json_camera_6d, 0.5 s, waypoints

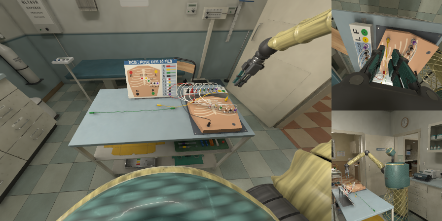R 494 -189 754, -23 64 74, -12 73 -67, 21. Base. Head -8 47. Camera 1452, 0 -68 -73
{"arm": {"position": [0.494, -0.189, 0.754], "rotation": [0.967, 0.238, 0.091, -0.117, 0.733, -0.670], "gripper": 0.021}, "base": [0.000, 0.000, 0.000], "head": [-0.137, 0.820]}

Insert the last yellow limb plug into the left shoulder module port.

{"arm": {"position": [0.406, -0.194, 0.730], "rotation": [0.771, 0.421, -0.478, -0.635, 0.568, -0.524], "gripper": 0.021}, "base": [0.000, 0.000, -0.001], "head": [-0.138, 0.820]}
